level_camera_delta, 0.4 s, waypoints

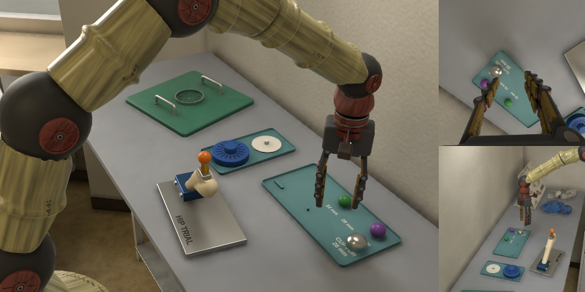R 244 725 886, -1 100 0, -97 -1 24, 58. Base. Camera 1759, 0 56 83, 100 0 0

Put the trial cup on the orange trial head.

R552560491500485499500 B500500500
